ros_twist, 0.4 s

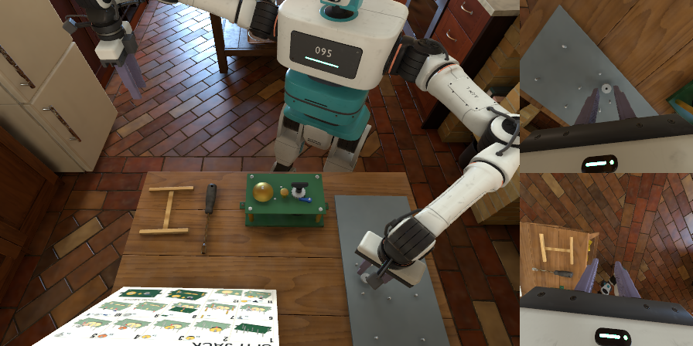R 450 -441 279, 0 0 -100, -88 -48 0, 40. L 552 345 51, 0 0 -100, -13 -99 0, 35. Base. Camera 844 210 812, -47 -30 -83, -49 87 -3

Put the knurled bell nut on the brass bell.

right_twist: {linear: {x: 0.000, y: 0.000, z: 0.000}, angular: {x: 0.00, y: 0.00, z: 0.00}}
right_gripper: {position: 0.040}
left_twist: {linear: {x: 0.002, y: 0.000, z: -0.058}, angular: {x: 0.00, y: 0.00, z: 0.00}}
left_gripper: {position: 0.035}
cmd_vel: {linear: {x: 0.000, y: 0.000}, angular: {z: 0.000}}
